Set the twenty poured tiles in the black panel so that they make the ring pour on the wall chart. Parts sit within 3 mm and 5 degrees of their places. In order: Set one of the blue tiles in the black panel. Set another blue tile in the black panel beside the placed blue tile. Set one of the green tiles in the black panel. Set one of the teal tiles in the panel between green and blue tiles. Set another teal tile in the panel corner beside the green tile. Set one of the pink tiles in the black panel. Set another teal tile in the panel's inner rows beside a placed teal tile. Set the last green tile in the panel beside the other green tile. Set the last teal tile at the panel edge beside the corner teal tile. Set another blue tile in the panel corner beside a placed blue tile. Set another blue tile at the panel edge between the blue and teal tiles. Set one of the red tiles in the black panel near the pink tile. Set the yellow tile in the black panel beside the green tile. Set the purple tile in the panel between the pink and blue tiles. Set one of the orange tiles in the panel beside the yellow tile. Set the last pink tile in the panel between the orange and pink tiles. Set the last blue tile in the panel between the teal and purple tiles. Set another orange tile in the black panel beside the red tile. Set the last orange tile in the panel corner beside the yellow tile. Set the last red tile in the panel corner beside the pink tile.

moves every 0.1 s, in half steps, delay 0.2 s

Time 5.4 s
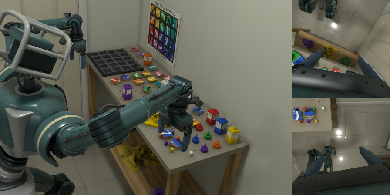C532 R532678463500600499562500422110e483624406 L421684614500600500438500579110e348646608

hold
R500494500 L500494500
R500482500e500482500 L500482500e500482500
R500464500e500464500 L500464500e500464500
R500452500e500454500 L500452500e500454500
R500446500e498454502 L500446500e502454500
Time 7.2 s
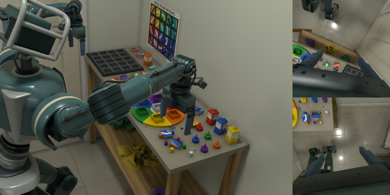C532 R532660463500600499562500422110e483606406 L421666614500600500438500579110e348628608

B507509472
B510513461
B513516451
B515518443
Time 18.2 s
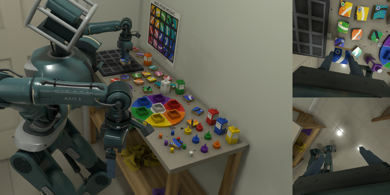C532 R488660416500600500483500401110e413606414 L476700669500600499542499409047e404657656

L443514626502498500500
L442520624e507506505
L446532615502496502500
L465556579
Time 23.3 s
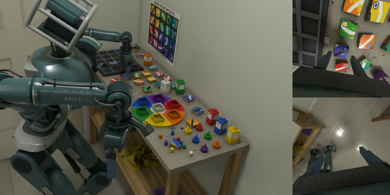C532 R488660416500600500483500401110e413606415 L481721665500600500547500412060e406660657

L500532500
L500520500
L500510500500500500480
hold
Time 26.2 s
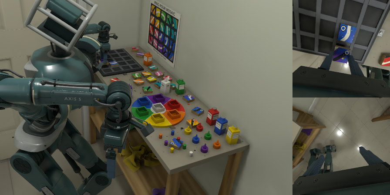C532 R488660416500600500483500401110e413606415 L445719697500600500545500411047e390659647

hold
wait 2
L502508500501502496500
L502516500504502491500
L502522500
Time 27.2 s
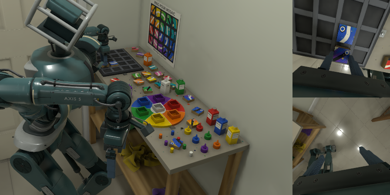C532 R488660416499600500483500401110e413606415 L446724697504600502544500410047e389662645

L500508500500500500510
L502502500500500500506
hold
hold
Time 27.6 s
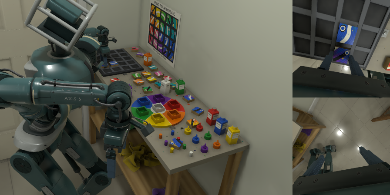C532 R488660416499600500483500401110e413606415 L446725697504600502544500410055e389662645

hold
hold
L500484500
L507468494500506500507e498494498
L533462471500524500500e505492505
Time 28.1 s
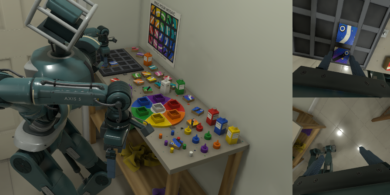C532 R488660416499600500483500401110e413606415 L446724697504600502544500410053e389662645

L560464447498542502500e513486512
L583472426498558502500e524490519
L593480417498566502500e534496526
L597488414498568502500
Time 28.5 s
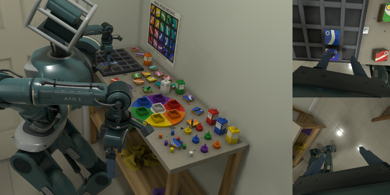C532 R488660416499600500483500401110e413606415 L457716686503600501517500401060e391660647

L596492412498568502500
L594494413498570500500e567498537
L594498413498570500500e575502537
L597502414500568500500e589502536
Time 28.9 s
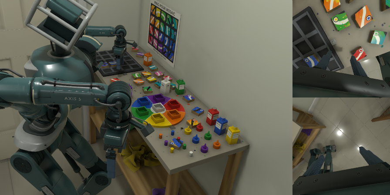C532 R488660416499600500483500401110e413606414 L478714668502600499466500406060e403658655

L597504414500568502500e599498534
L594506413500568502500e608496528
L591510416500566500500
L583516426500560500500
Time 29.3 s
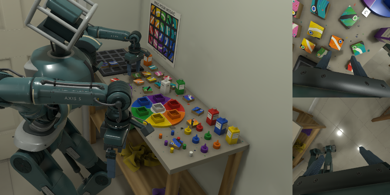C532 R488660416499600500483500401110e413606415 L498715649500600500424500435060e424658662

L569520439500550500500
L546520458500534500500
L526518476500518500500
L511512492500506498500
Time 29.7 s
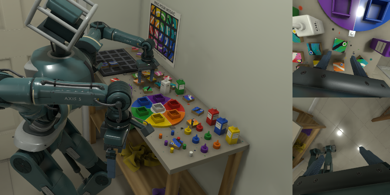C532 R488660416499600500483500401110e413606415 L513718636499600500405499468060e443657663

hold
hold
hold
hold
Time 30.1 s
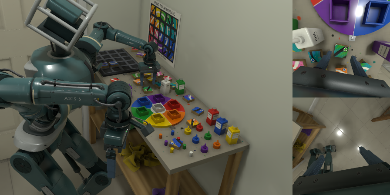C532 R488660416500600500483500401110e413606415 L514720635500600500404500470060e445657663

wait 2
L501518504
L503538505
L501540504
L500532502
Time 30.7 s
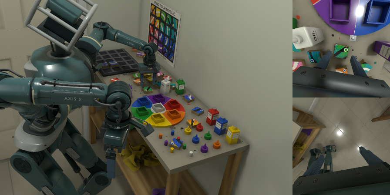C532 R488660416500600500483500401110e413606415 L514724636500600500405500470060e446657663

L500520500
L500510500500500500480
L500504500
hold
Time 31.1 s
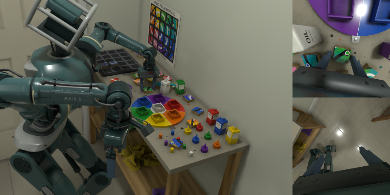C532 R488660416499600500483500401110e413606415 L515728636500600500405500470055e447657663

hold
hold
L500500500500500500492
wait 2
L500486500
L498468502500496500500
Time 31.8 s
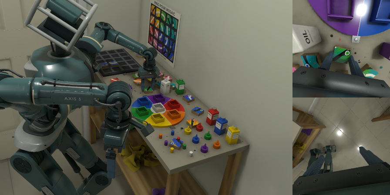C532 R488660416499600500483500401110e413606415 L515729636500600500405500470047e447657663

L494452520500476500500
L487446544500452500500
Re500498500 L481454563500428500500e455506501
L477468574500414500500
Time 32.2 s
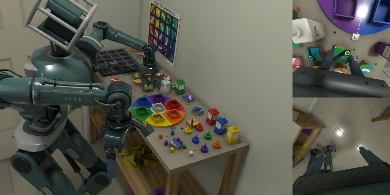C532 R488660416499600500483500401110e413606415 L513720640500600500411500454047e442657663

L474480579500408500500
L472486581502408500500
L474488581502408500500
L474490581502408500500e473506496
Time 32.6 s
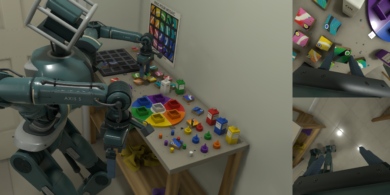C532 R488660416500600500483500401110e413606415 L508714657500600499459500409047e433657663

L474492581500408500500e479506498
L474494581500408500500e483504497
L474496579502408500500e487500499
L474498581502408500500e494502499
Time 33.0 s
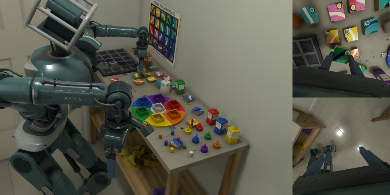C532 R488660416499600500483500401110e413606415 L502713674500600499526499404047e428658663

L474500581502408500500e496502499
L474502579502408500500e504502501
L474504579502408500500e509498502
L474506579502408500500e515498503
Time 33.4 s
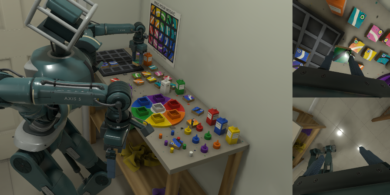C532 R488660416500600500483500401110e413606415 L496713691500600500582500443047e427658663

L474508579502408500500e521500504
L476510579502410500500e525498503
L478514570502420500500e529500502
L481516557502434500500e529502502
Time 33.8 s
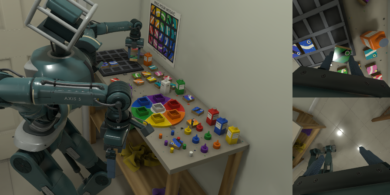C532 R488660416500600500483500401110e413606415 L491715708500600499600500508047e431658663

L486518540502454500500
L492518522502474500500
L496512509
L499502504500498500500
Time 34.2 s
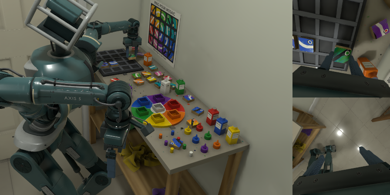C532 R488660416500600500483500401110e413606415 L488718717500600500590500543047e436658663

L500500500
hold
hold
hold
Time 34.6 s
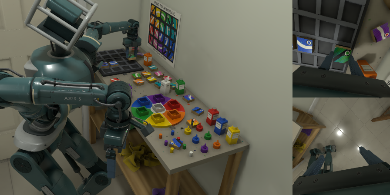C532 R488660416499600500483500401110e413606415 L488719718500600500590500544047e436658663

hold
L505502497
L509508494
L507516494
L502520498
L500522500
